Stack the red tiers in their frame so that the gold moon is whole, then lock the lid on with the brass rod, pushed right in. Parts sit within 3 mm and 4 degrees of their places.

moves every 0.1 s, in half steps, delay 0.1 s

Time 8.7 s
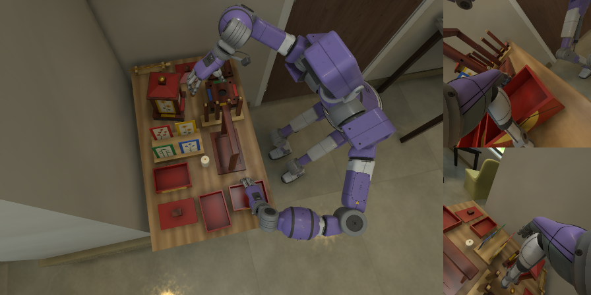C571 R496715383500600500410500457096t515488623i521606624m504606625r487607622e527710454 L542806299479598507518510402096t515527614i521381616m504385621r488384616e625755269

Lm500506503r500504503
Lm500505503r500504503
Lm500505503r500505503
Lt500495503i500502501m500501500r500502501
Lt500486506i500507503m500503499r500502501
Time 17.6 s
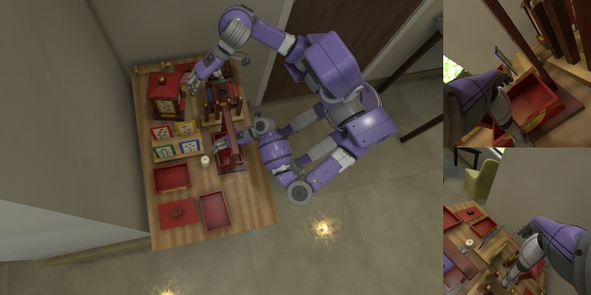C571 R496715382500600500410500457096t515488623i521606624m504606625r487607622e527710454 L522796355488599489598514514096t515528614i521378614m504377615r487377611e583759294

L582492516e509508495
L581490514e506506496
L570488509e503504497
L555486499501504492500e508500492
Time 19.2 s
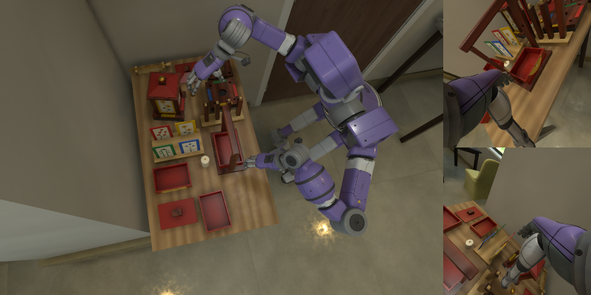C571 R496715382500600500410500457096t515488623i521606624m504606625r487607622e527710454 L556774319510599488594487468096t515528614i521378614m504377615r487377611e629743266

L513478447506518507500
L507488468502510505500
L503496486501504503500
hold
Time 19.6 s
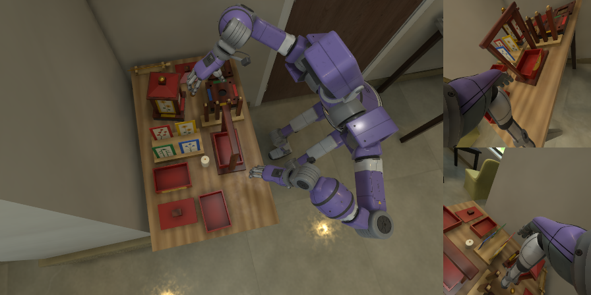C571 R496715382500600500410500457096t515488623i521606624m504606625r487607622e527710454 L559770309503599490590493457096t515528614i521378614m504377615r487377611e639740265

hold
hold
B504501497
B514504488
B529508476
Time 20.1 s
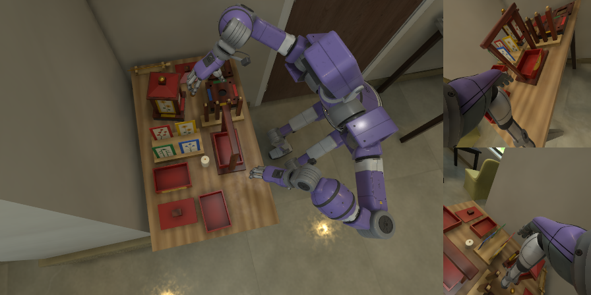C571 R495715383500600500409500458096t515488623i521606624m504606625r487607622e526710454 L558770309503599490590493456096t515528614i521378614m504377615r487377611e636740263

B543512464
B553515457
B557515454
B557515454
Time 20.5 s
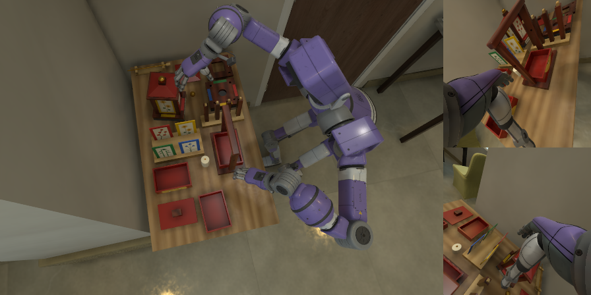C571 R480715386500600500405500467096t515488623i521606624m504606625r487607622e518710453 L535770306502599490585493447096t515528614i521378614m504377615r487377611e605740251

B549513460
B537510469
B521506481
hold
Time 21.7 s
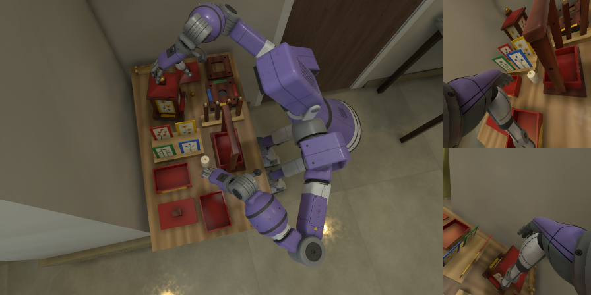C571 R464715391500600500402500478096t515488623i521606624m504606625r487607622e511710454 L510770305501599490578493438096t515528614i521378614m504377615r487377611e577741244

L437520515507522503500
L419526518509528504500
L407530522509534504500
L399530524511536505500
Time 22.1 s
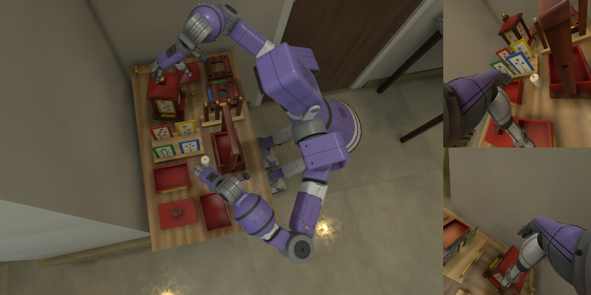C571 R464715391500600500402500478096t515488623i521606624m504606625r487607622e511710454 L495774308498600495566498425096t515528614i521378614m504377615r487377611e565747249

L399532524511536505500
L397532525509538504500
L401528524510536502500e408508570
L403528525510536502500
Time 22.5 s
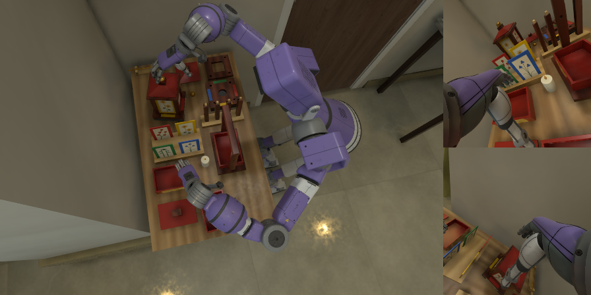C571 R464715391500600500402500478096t515488623i521606624m504606625r487607622e511710454 L474781314496600504543505410096t515528614i521378614m504377615r487377611e546752262

L415532521506532502500
L433540520504526502500
L457542515502516501500
L478540506502506501500
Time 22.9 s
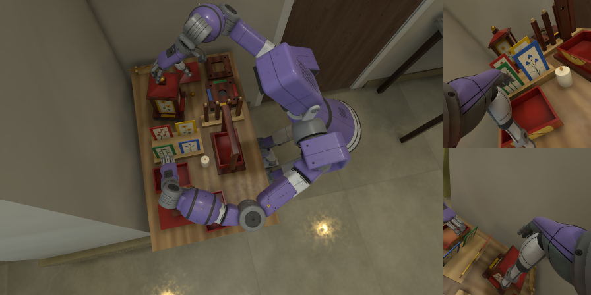C571 R464715391500600500402500478096t515488623i521606624m504606625r487607622e511710454 L458788318498599510523510403096t515528614i521378614m504377615r487377611e532752278

L492524499
L499508497499500502500
hold
hold
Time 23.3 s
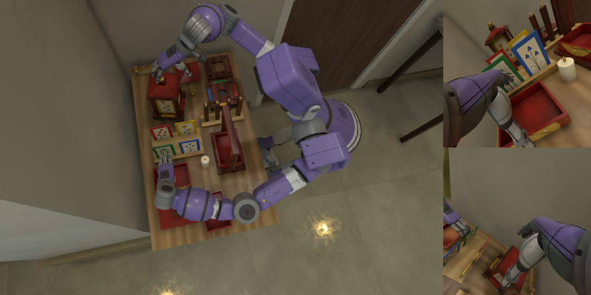C571 R464715391500600500402500478096t515488623i521606624m504606625r487607622e511710454 L457792319498599510521511403096t515528614i521378614m504377615r487377611e531753279

hold
L500518500
L500536500
L500550500
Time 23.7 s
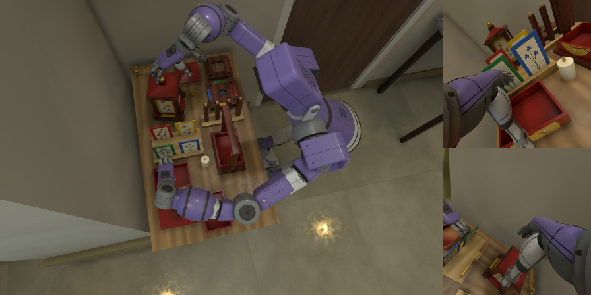C571 R464715391500600500402500478096t515488623i521606624m504606625r487607622e511710454 L457795319498599510522510403096t515528614i521378614m504377615r487377611e532755280

L500552500
L500546500
L499538502
L500520500
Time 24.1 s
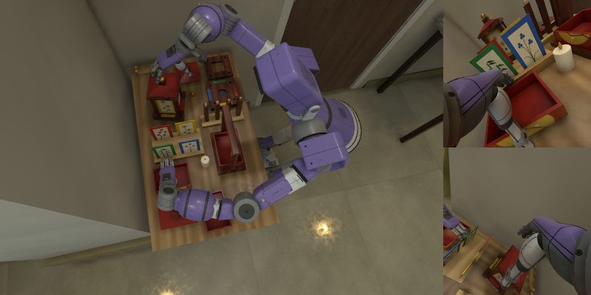C571 R464715391500600500402500478096t515488623i521606624m504606625r487607622e511710454 L457804319498599510522510403096t515528614i521378614m504377615r487377611e532759282

L500508500
hold
hold
Lt500500499i500504502m500503502r500503502
Li500506505m500505504r500505504
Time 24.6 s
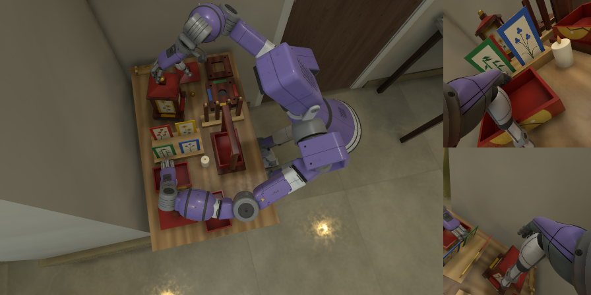C571 R464715391500600500402500478096t515488623i521606624m504606625r487607622e511710454 L457806319497599510522510403096t515528614i521379615m504378615r487377611e532759282

Li500506504m500505504
Lt501500500i500501501m500505504r500505503
Li500500499m500506503r500506504
Lm500506503
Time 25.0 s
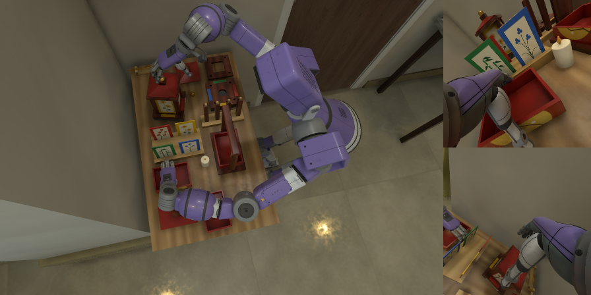C571 R464715391500600500402500478096t515488623i521606624m504606625r487607622e511710454 L457806319497599510522510403096t514527614i521382617m504385620r487384616e532759282

Lm500506503r500504503
Lm500505503r500505503
Lm500504503r500501500
Lm500505502
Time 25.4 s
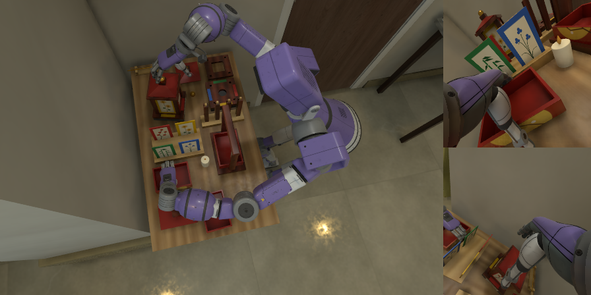C571 R464715391500600500402500478096t515488623i521606624m504606625r487607622e511710454 L457806319497599510522510403096t515528614i521381616m504390624r487387619e532759282

Lt500496502i500503501m500501500r500502501
Lt500487506i500508503m500504500r500502501
Lt500479509i500513505m500507501r500503501
Lt501479508i500512505m500510501r500506502
Lt501481506i500512505m500512502
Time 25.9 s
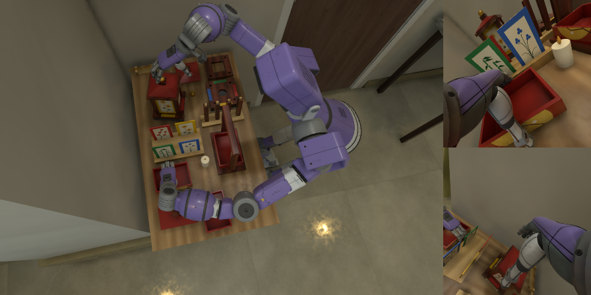C571 R464715391500600500402500478096t515488623i521606624m504606625r487607622e511710454 L457806319497599510521510403096t514518619i521387619m504392624r487390619e532759282

Lt502482505i499513505m500513502
L502500501m500513502r500504501
L502486501t500485504i499514505
L500468500t498487503i500515505
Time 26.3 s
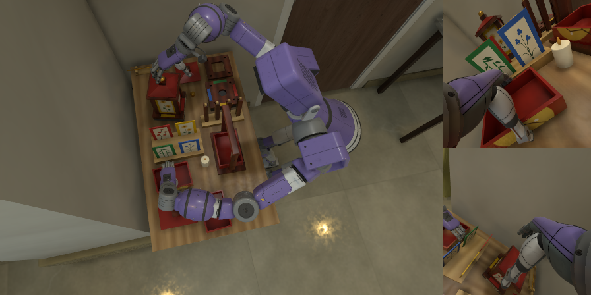C571 R464715391500600500402500478096t515488623i521606624m504606625r487607622e511710454 L457805319498599510521510403096t518513621i520387619m503392625r487391620e532759282

L498454499
L503450499500498500500e501476483
L516448493498492499500t496488502i500514505m501518501r501508502
L530442484499486497500t496484502r501510503
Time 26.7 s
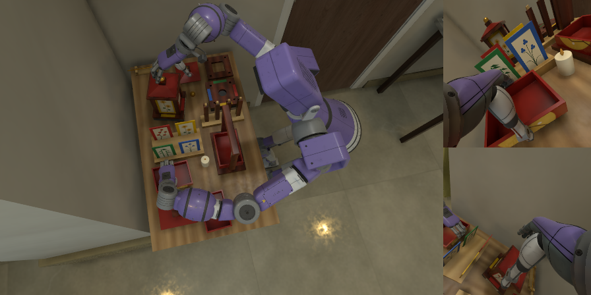C571 R464715391500600500402500478096t515488623i521606624m504606625r487607622e511710454 L458795318498600509524510403096t516513621i521392621m503394625r487394620e533755277

L545436475498478495500
L559430468496472494500
L567426463496468494500t496484502r500507502
L569428464497466492500
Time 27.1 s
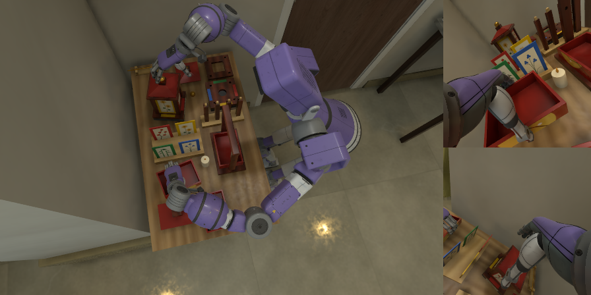C571 R464715391500600500402500478096t515488623i521606624m504606625r487607622e511710454 L469781312499600506542506409096t516514621i521392622m503395626r487395622e544751263

L572426462497464492500t495484502i500511503e569464438
L572428461499466493500e569460444
L575430460499466491500e570462451
L576432458499466491500e570462457
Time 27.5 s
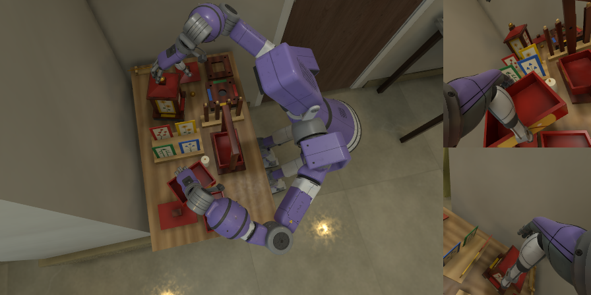C571 R464715391500600500402500478096t515488623i521606624m504606625r487607622e511710454 L485767304503600505564502423096t515514621i521393622m503395626r487395622e559744252

L574434457500466494500t496485503r501506501
L577438456500466494500
L574446457500470494500
L566450460500474494500
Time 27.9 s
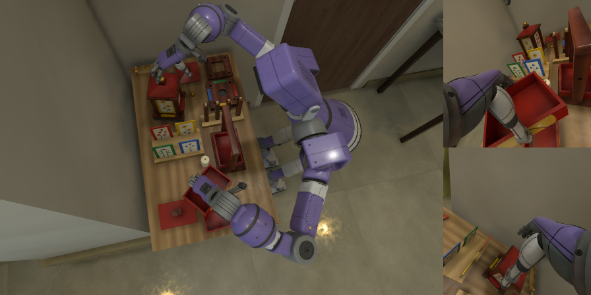C571 R464715391500600500402500478096t515488623i521606624m504606625r487607622e511710454 L501754295505600506580499440096t514516620i521393622m504396626r488396622e575737245

L552462467502480496500
L537474478502486496500
L518488488501492498500
Lt498484503i499509503m501515501r500507502
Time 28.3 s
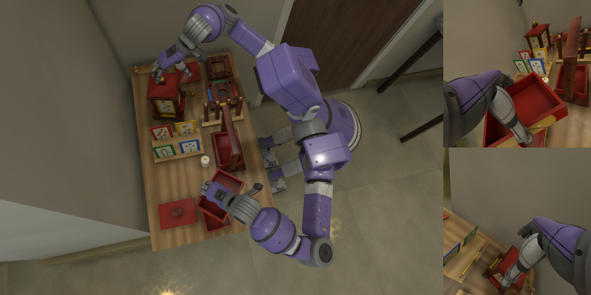C571 R464715391500600500402500478096t515488623i521606624m504606625r487607622e511710454 L509748291506600507586498450096t514515621i521393622m504396626r488396622e584734243

hold
hold
hold
B496500500
Lt499485503m502516501r500506501 B486500500
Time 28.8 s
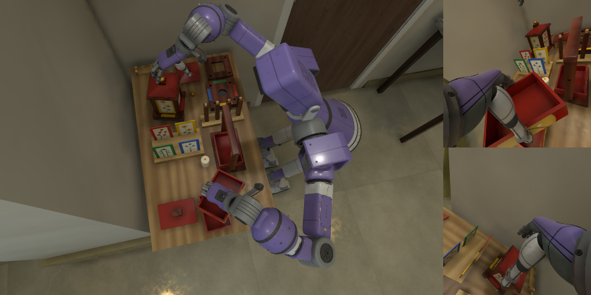C571 R464715391500600500402500478096t515488623i521606624m504606625r487607622e511710454 L509748290507600507587498450096t514515621i521392622m504396626r487396622e584734243

B471500500
B457500500
B446500500
B440500500
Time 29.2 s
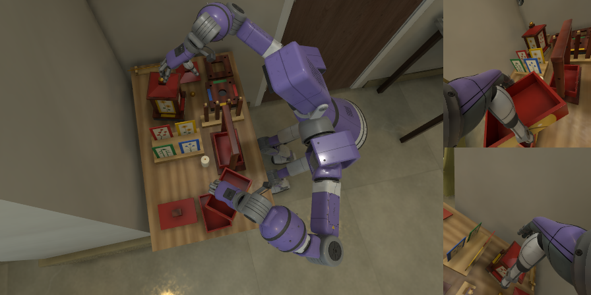C571 R477715394500600500402500478096t515488623i521606624m504606625r487607622e526710457 L522748293507599507586498450096t516515621i521392622m504396626r487396622e599734246

B438501500
B442501500
B451500500
B463500500
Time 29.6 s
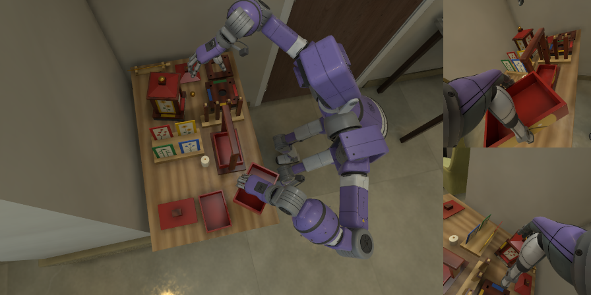C571 R502715399500600500402500478096t515488623i521606624m504606625r487607622e550710462 L547748298506600507587498450096t516515621i521392622m504396626r487396622e623734251

B478500500
Lt497485502i499509502r500507502
hold
hold
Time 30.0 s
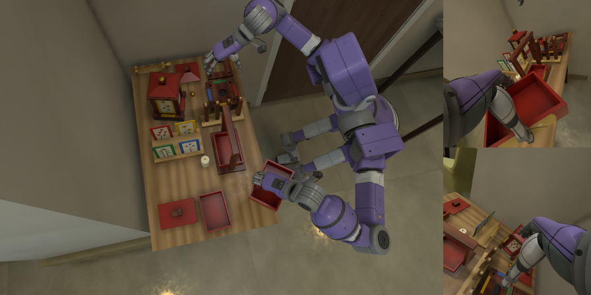C571 R510715401500600500402500478096t515488623i521606624m504606625r487607622e556710463 L554748300506600507587498450096t516515621i521393622m504396626r487396622e629734252

Lm501517501
hold
hold
hold
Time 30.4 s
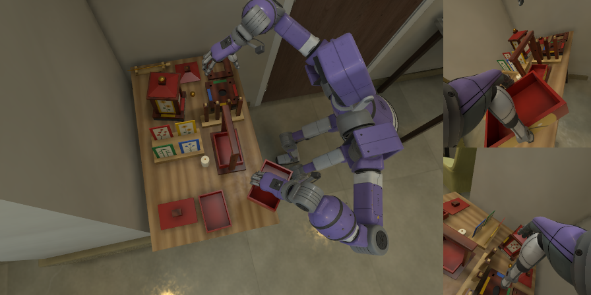C571 R509715400500600500402500478096t515488623i521606624m504606625r487607622e555710463 L554748300506600507587498450096t516515621i521393622m504396626r487396622e628734252

L499504517500496496500
L499512534497490492500
L497522559496482490500
L494532578497476490500t495485502i500508502r501506501
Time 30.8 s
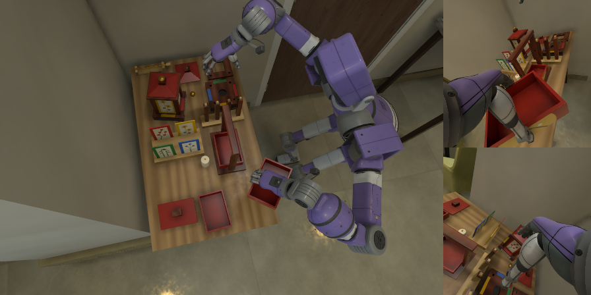C571 R509715400500600500402500478096t515488623i521606624m504606625r487607622e555710463 L553750305510599506589494454096t516515621i520393622m504396626r487396622e623735253

L491542589498472495500
L488548592498470499500
L488550592499470502500
L485554593500470506500e422516537
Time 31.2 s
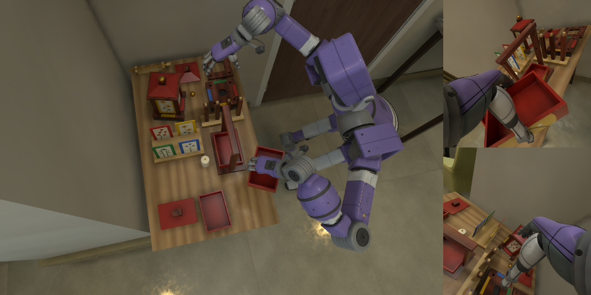C571 R509715400500600500402500478096t515488623i521606624m504606625r487607622e555710463 L551759323512599507596491473096t515515621i521393622m504396626r488396622e609738258

L482556592500470511500e419522544
L481556587499468513500e414526556
L479558587498470514500e412532567
L477558583497472514500e415536575
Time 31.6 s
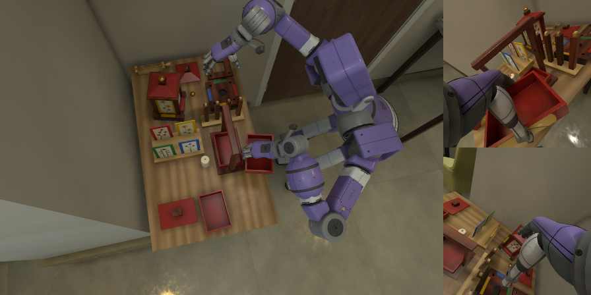C571 R509715400500600500402500478096t515488623i521606624m504606625r487607622e555710463 L547771342503600508600497495096t515515620i521393622m504396626r488396622e591743269

L471558575497474512500e425538582
L469552561498476510500t496485503r500507502e442534578
L471540540497484507500e463524552
L474526522498492504500
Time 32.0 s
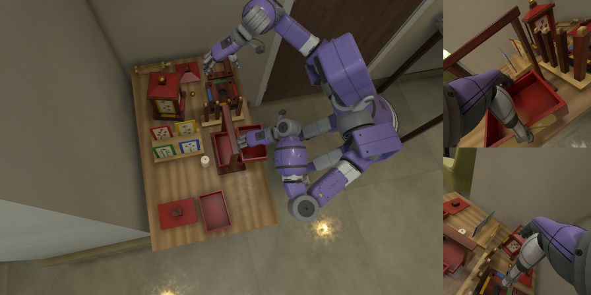C571 R509715400500600500402500478096t515488623i521606624m504606625r487607622e555710463 L541782356494600505599505513096t515515620i521393622m504396626r487396622e579750284

L482514506499496502500i500506502
hold
hold
hold
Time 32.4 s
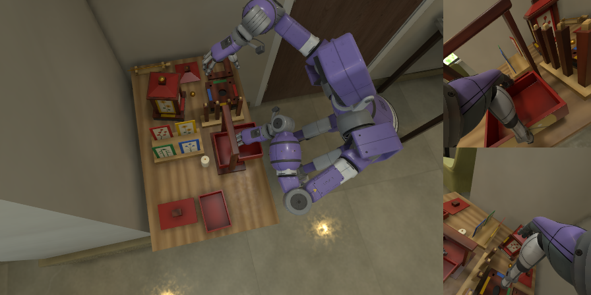C571 R509715400500600500402500478096t515488623i521606624m504606625r487607622e555710463 L538785357492600504599507515096t515515621i521393622m504396626r487396623e578751285

hold
L486500497
L470502494
L452504491
L442504489
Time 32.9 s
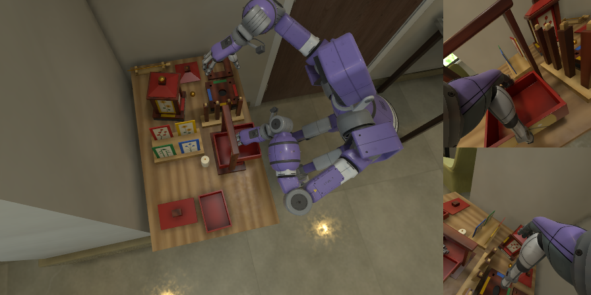C571 R509715400500600500402500478096t515488623i521606624m504606625r487607622e555710463 L533785357493600504599507515096t515515621i521393622m504396626r487396623e578751285

L438502487
L440502488e497494503
L450500490e495490502
L462500493
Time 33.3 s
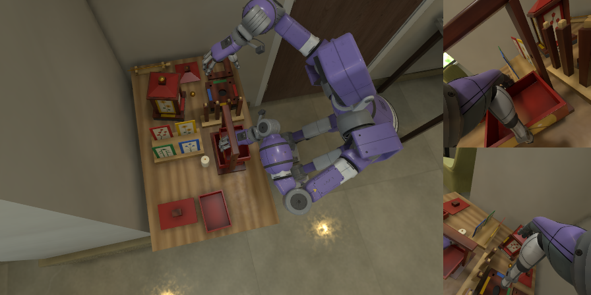C571 R509715400500600500402500478096t515488623i521606624m504606625r487607622e555710463 L521786354493600504599506515096t515515621i521393622m504396626r487396623e577750286

L478502495
hold
hold
hold
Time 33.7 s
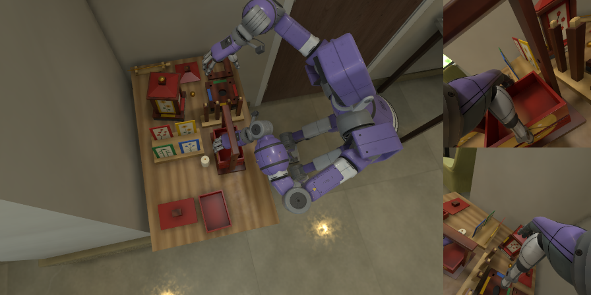C571 R509715400500600500402500478096t515488623i521606624m504606625r487607622e555710463 L517787353492600504599507515096t515515621i521393622m504396626r487396623e577750286

hold
L502500501502500501500
L502504501
L500506500
L500508500500498500500
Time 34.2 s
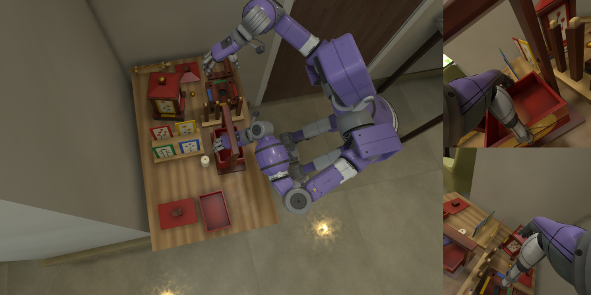C571 R509715400500600500402500478096t515488623i521606624m504606625r487607622e555710463 L517787353492600505599507515096t515515621i521393622m504396626r487396623e577750286

L500510500
L500510500
L500506500
hold
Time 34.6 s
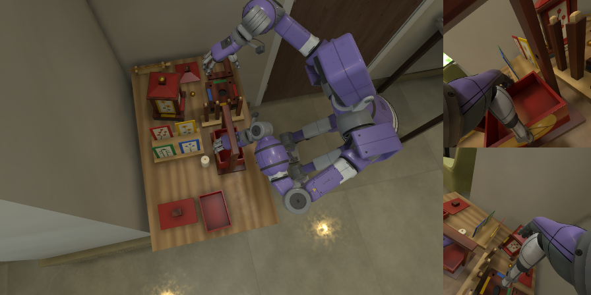C571 R509715400500600500402500478096t515488623i521606624m504606625r487607622e555710463 L517789353492600505598507516096t515515621i521393622m504396626r487396623e577751286

Lt498485503i500506502
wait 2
Lt499492502i500503501m500508501r500504501
L500502500500500500500t499500500i500501500m500501500r500500501
Lt500501499i500499499m500499499r500499500
Lt499502499i500499499m500499499r500499499
Lt500502499i500498499m500498499r500498498
Lt499502499i500497499m500497499r500497498
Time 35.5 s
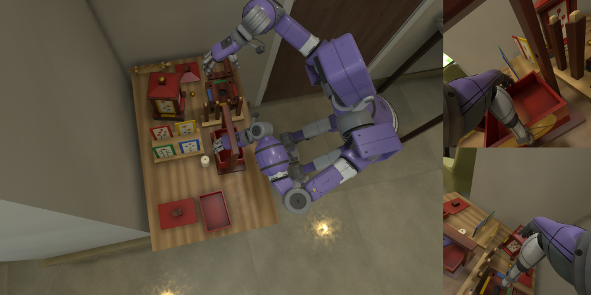C571 R509715400500600500402500478096t515488623i521606624m504606625r487607622e555710463 L517789353492600505598507516096t515518619i521391621m504394626r487395622e577752286

Lt502509495i500489494m500488493r500489494
Lt500510494i500489493r500485491
Lt501507496i500492495m500489492
Lt498503498m500493495
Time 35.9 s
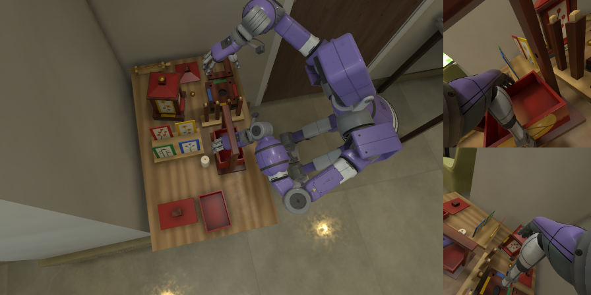C571 R509715400500600500402500478096t515488623i521606624m504606625r487607622e555710463 L517789353492600505598507516096t516527615i521381615m504383619r487382615e577752286

Lt499500500i500499500r500497498
Li500499500
L500490500
L502472501
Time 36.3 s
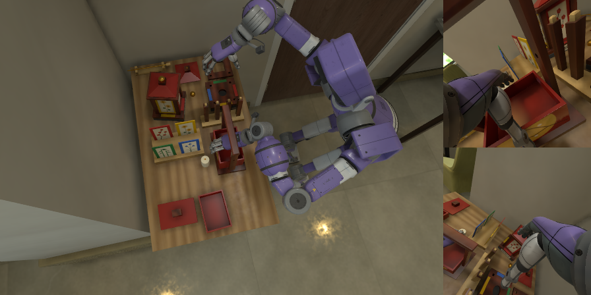C571 R509715400500600500402500478096t515488623i521606624m504606625r487607622e555710463 L517789353492600505598507516096t515528614i521379615m504378616r487378612e577751286

L510464502
L520472504
L538482507
L558490511e503492493
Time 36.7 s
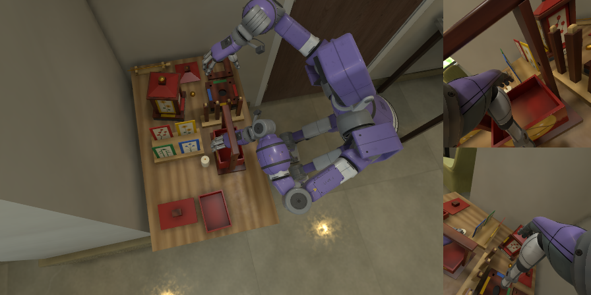C571 R509715400500600500402500478096t515488623i521606624m504606625r487607622e555710463 L520783354492600505598508516096t515528614i521379614m504378615r487378612e577749285

L576492514
L586490516
L580490511
L566490501502498496500e502490496
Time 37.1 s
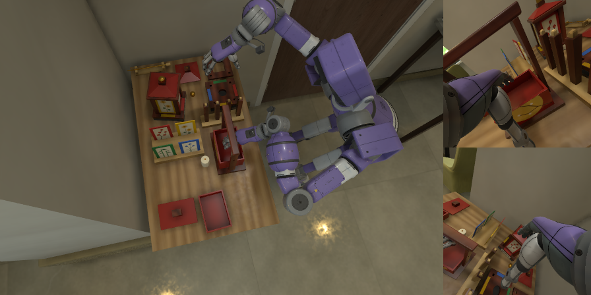C571 R509715400500600500402500478096t515488623i521606624m504606625r487607622e555710463 L536781357491599505598508516096t515528614i521379614m504378615r487378612e577749285

L553490476502492490500e511470479
L544490445503486482500e530466454
L536494413506482474500e555478434
L526496394507480473500e576488421
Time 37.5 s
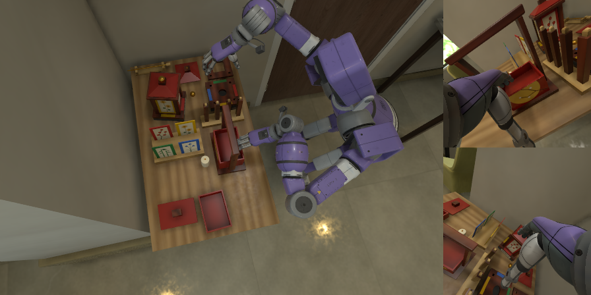C571 R509715401500600500402500478096t515488623i521606624m504606625r487607622e555710463 L547779350499600507597499523096t515528614i521379614m504378615r487378612e584744276

L510498387507482479500e590492418
L489500385507486488500e595492427
L464504392506492502500e592500439
L440508404503500519500e580512457
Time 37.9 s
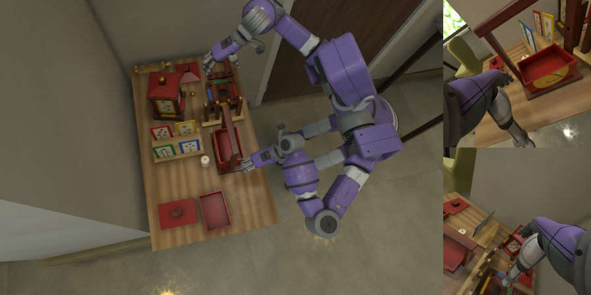C571 R509715400500600500402500478096t515488623i521606624m504606625r487607622e555710463 L548779327510599513593486533096t515528614i521379614m504378615r487378612e603743261

L425510413500506526500
L419512419499508528500
L415512424501506524500
L413514423501504520500
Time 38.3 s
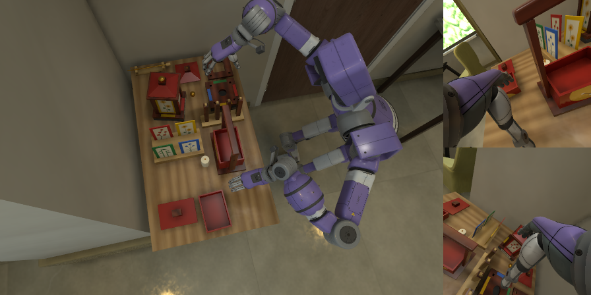C571 R509715400500600500402500478096t515488623i521606624m504606625r487607622e555710463 L533781309494599514596502530096t515528614i521379614m504378615r487377612e614745257

L412514425500502515500
L412514425502500512500
L412522429501500507500e471504512
L422530438501500507500
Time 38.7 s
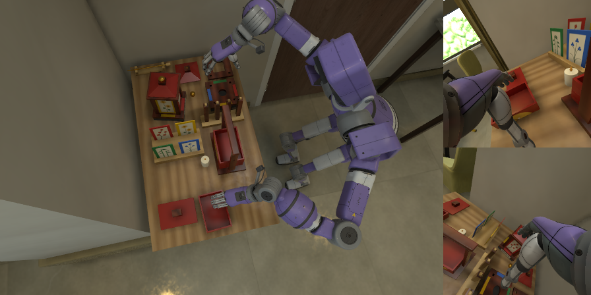C571 R509715400500600500402500478096t515488623i521606624m504606625r487607622e555710463 L515784293486598515595510528096t515528614i521379614m504378615r487377612e611747258

L438536451
L462540471
L480532490
hold
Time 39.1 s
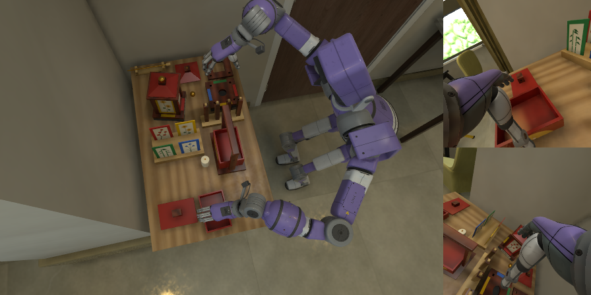C571 R509715400500600500402500478096t515488623i521606624m504606625r487607622e555710463 L504791283484597516595512528096t515528614i521379614m504378615r487377612e607750260

L499504502
hold
hold
hold
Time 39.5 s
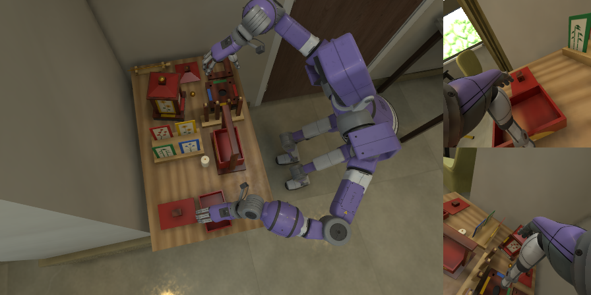C571 R509715400500600500402500478096t515488623i521606624m504606625r487607622e555710463 L504792283483597515595512528096t515528614i521379614m504378615r487377612e607750260

hold
L497516501
L497534503
L497550503
L499552502
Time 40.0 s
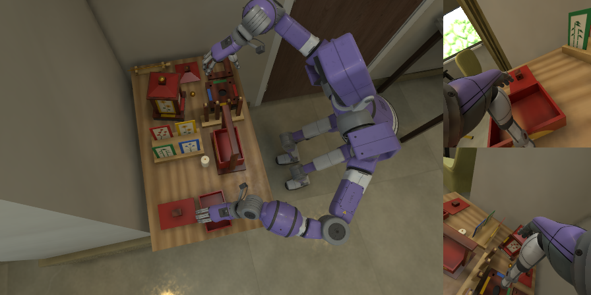C571 R509715400500600500402500478096t515488623i521606624m504606625r487607622e555710463 L503798284483597515595512528096t515528614i521379614m504378615r487377612e607753261

L500546500
L500536500
L500522500
L500508500
